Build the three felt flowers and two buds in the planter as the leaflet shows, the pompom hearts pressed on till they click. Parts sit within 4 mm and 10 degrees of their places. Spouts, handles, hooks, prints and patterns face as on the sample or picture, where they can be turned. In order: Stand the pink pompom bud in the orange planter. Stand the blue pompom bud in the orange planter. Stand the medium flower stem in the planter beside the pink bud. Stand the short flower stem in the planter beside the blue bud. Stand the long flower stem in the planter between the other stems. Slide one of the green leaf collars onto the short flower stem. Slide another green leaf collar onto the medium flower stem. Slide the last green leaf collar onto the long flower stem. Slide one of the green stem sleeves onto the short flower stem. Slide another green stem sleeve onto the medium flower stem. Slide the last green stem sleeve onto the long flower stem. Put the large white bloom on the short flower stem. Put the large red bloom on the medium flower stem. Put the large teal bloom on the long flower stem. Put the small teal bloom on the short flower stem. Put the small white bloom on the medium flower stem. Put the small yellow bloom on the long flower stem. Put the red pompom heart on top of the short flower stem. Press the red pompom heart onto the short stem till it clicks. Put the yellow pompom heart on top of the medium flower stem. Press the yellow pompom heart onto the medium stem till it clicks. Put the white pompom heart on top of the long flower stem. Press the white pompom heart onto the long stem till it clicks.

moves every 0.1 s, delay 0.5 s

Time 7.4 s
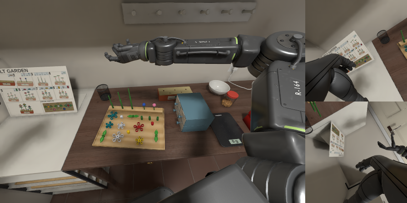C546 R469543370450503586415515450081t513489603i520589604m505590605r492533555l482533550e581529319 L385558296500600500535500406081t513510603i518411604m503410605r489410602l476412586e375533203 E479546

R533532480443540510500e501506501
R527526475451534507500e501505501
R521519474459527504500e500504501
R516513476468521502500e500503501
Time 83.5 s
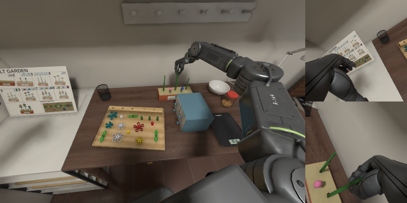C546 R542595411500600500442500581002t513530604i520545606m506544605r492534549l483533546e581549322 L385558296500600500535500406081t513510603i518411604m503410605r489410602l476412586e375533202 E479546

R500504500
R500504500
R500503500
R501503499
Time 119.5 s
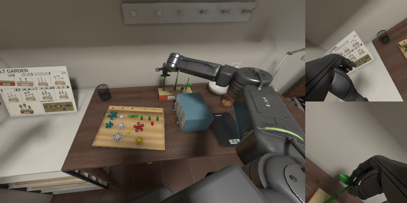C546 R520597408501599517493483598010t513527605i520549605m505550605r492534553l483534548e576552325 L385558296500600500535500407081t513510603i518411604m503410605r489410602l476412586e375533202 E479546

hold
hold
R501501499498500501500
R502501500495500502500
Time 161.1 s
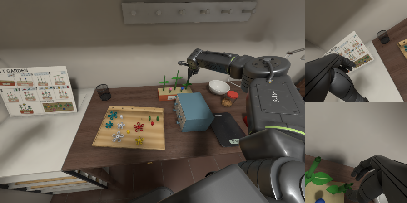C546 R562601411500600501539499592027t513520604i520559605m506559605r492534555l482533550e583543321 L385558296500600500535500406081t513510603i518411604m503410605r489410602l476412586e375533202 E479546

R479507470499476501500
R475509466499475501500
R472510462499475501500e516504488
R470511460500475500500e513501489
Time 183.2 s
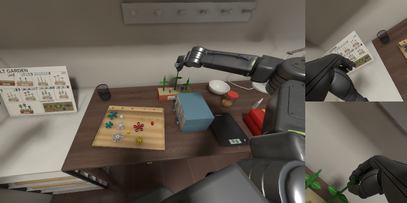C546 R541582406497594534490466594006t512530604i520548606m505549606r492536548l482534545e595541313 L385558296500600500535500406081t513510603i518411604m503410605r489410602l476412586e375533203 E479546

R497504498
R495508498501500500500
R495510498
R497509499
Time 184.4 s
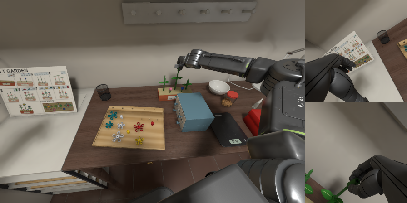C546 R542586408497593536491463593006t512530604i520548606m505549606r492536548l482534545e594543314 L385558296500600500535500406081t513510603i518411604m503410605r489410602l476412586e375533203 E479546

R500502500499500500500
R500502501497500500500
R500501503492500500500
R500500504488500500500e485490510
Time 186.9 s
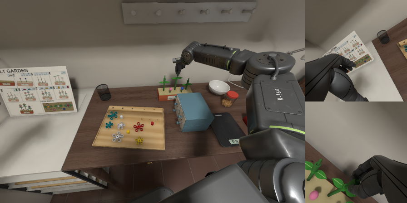C546 R541596410500600501491499600006t512530604i519548606m505548605r492536548l481535544e581542322 L385558296500600500535500406081t513510603i518411604m503410605r489410602l476412586e375533202 E479546

hold
Rt500505499i500496499m500498499
Rt500502500i500499500m500499500
Rt500499500i500501500m500501500
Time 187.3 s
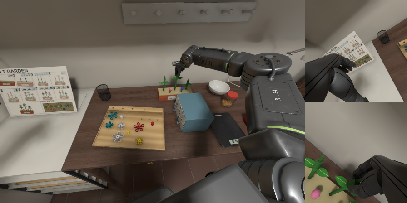C546 R542599410500600501491499600006t512530604i519548606m505548605r492536548l481535544e581542322 L385558296500600500535500406081t513510603i518411604m503410605r489410602l476412586e375533202 E479546

Ri499502500
Rt500498500i499502500m500502500
Rt500498500i500503500m500503500
Rt500495500i500507500m500506500r500500501l500500501
Rt501492500i500509500m500508500r500499504l500499503
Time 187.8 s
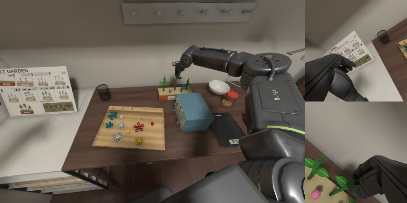C546 R542600410500600501491499600008t512528605i520549606m505549605r492536548l481535544e581542322 L385558296500600500535500406081t513510603i518411604m503410605r489410602l476412586e375533202 E479546

Ri500507500
Rr500498505l501498504
Ri501501500l501499503
Rr500500502l500500501
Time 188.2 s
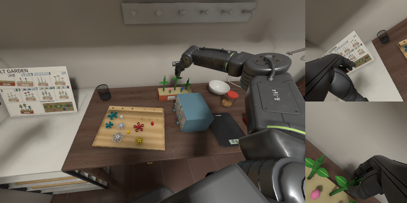C546 R542600410500600501491499600012t512527605i519551606m505551605r492536548l481535544e581542322 L385558296500600500535500406081t513510603i518411604m503410605r489410602l476412586e375533202 E479546

Rm501501500r500500502l500500502
hold
hold
R500490499t500496500i500504500m500504500
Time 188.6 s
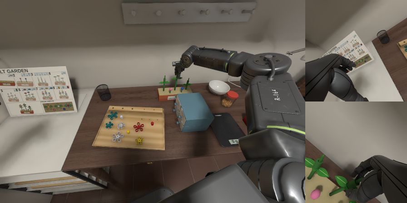C546 R542600410500600501491499600027t513519605i519559606m505559605r492534554l482533548e581542322 L385558296500600500535500406081t513510603i518411604m503410605r489410602l476412586e375533202 E479546

R500480499t500490500i500510500m500510500
R500472499t500485500i500515500m500515500
R500468498t500486500i500514500m500514500
R499467496i500509499
R495469493500499500500
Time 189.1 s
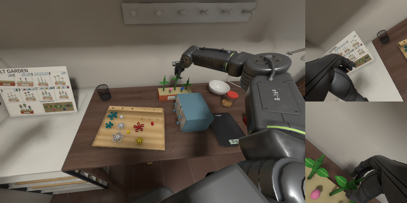C546 R542598410500600501491499600032t513517605i520561606m506561605r492534556l482533550e581542322 L385558296500600500535500406081t513510603i518411604m503410605r489410602l476412586e375533202 E479546

R483479481500497500500
R470492469500495500500e506491495
R459506458500493500500e506492495
R454514453500492500500
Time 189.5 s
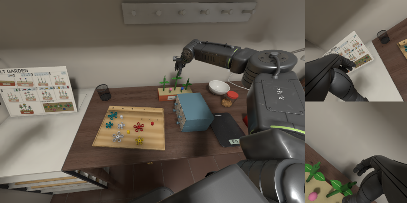C546 R541590410500600501491499600061t513503605i520576606m506576606r492534556l482533550e582539321 L385558296500600500535500406081t513510603i518411604m503410605r489410602l476412586e375533202 E479546

R452520451499492500500
R452523450499492500500
R452524450499492500500
R452524450499492500500
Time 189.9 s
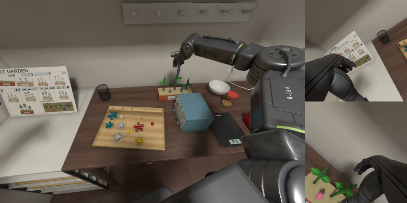C546 R532586400500600501486499599064t513501605i520577605m506577605r492534556l482533550e584536319 L385558296500600500535500406081t513510603i518411604m503410605r489410602l476412586e375533202 E479546

R452524451499492500500e485501508
R453524451500493501500e480501510
R453525451500493501500e475503512
R453525451499493501500e471505513
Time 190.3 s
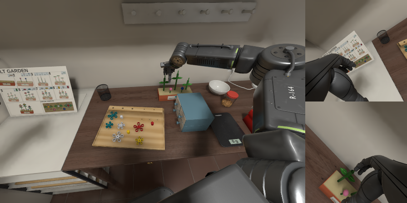C546 R516593385500600501477499597064t513501605i520577605m506577605r492534556l482533550e584536319 L385558296500600500535500406081t513510603i518411604m503410605r489410602l476412586e375533203 E479546

R453525451499492500500e467508514
R453525451499492500500e463510514
R453525451500492500500e461509513
R453525452500493501500
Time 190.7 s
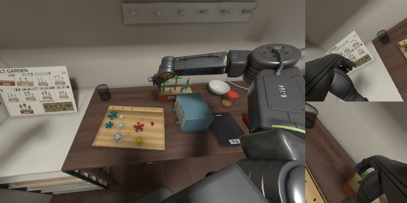C546 R503600372500600501470499595064t513501605i520577605m506577605r492534556l482533550e579536322 L385558296500600500535500407081t513510603i518411604m503410605r489410602l476412586e375533203 E479546

R454526452500493501500
R453525452499493501500
R454526452499493500500e447518506
R454526452500492500500e445519503
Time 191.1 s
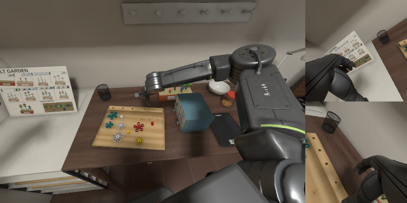C546 R487608356501600501462500593064t513501605i520577605m506577605r492534556l482533550e568539327 L385558296500600500535500407081t513510603i518411604m503410605r489410602l476412586e375533203 E479546

R455527453500491500500e446519500
R457527455500490501500e449521497
R462526460
R469525467500495501500
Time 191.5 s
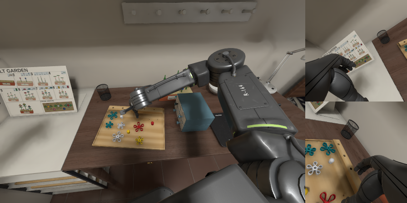C546 R472617341500600500455500589064t513501605i520577605m506577605r492534556l482533550e553544330 L385558296500600500535500407081t513510603i518411604m503410605r489410602l476412586e376533203 E479546

R479521477
R488517486
R495510493
hold
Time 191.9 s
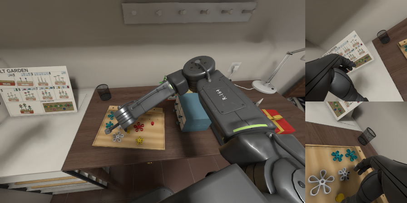C546 R458626327501600500447500585064t513501605i520577605m506577605r492534556l482533550e536550329 L385558296500600500536500407081t513510603i518411604m503410605r489410602l476412586e376533203 E479546

hold
hold
hold
R502508500
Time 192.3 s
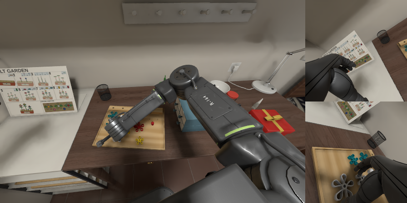C546 R452632321500600500445500584064t513501605i520577605m506577605r492534556l482533550e529556328 L386558296500600500535500407081t513510603i518411604m503410605r489410602l476412586e376533203 E479546

R503516501500501500500
R503520501
R502519501
R501516500e496508498
R501512500
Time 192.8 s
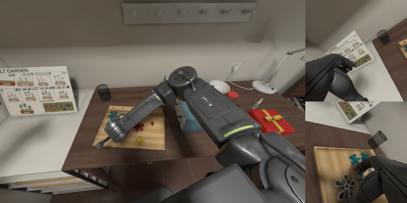C546 R452633321500600500445500584064t513501605i520577605m506577605r492534556l482533550e528556328 L385558296500600500535500406081t513510603i518411604m503410605r489410602l476412586e376533203 E479546

hold
hold
hold
R501500500
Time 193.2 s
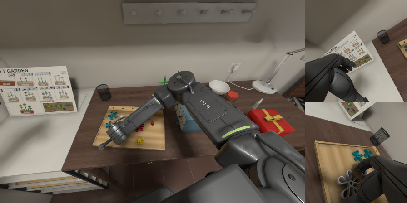C546 R452640321500600500446500584064t513501605i520577605m506577605r492534556l482533550e528561327 L385558296500600500535500406081t513510603i518411604m503410605r489410602l476412586e376533203 E479546

hold
hold
Rt500504500i500494501m500495500
Rt500509500
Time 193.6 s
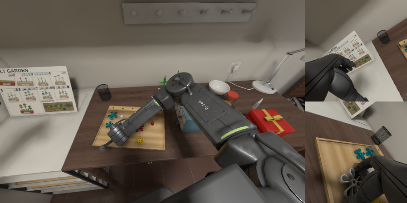C546 R452641321500600500446500584064t513501605i520577605m506577605r492534556l482533550e527561327 L386558296500600500535500406081t513510603i518411604m503410605r489410602l476412586e376533203 E479546

Ri500495500m500495500
Rt500498500i500502500m500495500
Rt500501500i499500500m500498500r500500499
Rt500502500i500499500r500500498l500500498
Rt500505500r500500497
Rl501500498
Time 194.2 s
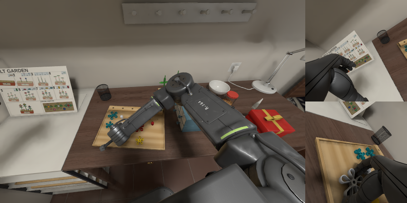C546 R452641321500600500446500584055t513506605i520573606m506574606r492534556l482533550e527561327 L385558296500600500535500406081t513510603i518411604m503410605r489410602l476412586e376533203 E479546

Ri500499500m500498500r500500498l501500498
Ri500498500
Rr500501498l500501499
Rl500501499
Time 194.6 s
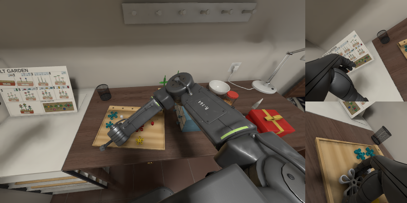C546 R452641321500600500446500584055t513505605i520573606m506573606r492534554l482533549e527561327 L385558296500600500535500406081t513510603i518411604m503410605r489410602l476412586e376533203 E479546

R501498499
R501492499
R503484500500501500500
R509472503500503501500t500504500m500497499
R518464507501506501500
R530461514502509501500e528471508
R542464519503513501500e529461506
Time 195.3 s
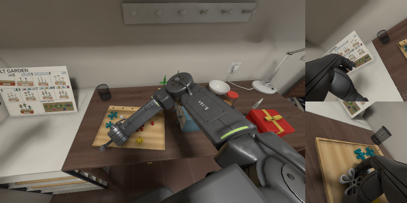C546 R452641321500600500446500584054t513506605i520572606m506572606r492535551l482534546e527561327 L385558296500600500535500406081t513510603i518411604m503410605r489410602l476412586e376533203 E479546

R551469524503515501500e537462505
R558473527503517501500i500498500e545468503
R561476529503516500500e553477501
R563478531503516500500e558482498
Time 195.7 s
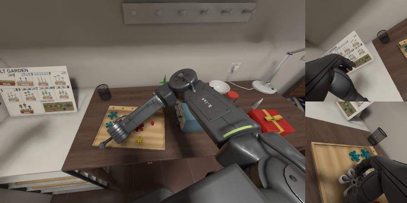C546 R455632323499600501449499586053t513506605i520572606m506572605r492535551l482534546e533555329 L386558296500600500535500406081t513510603i518411604m503410605r489410602l476412586e376533203 E479546

R562479533503515500500e558485494
R562481535503514501500e559487490
R560481537503514501500
R559482539503514500500
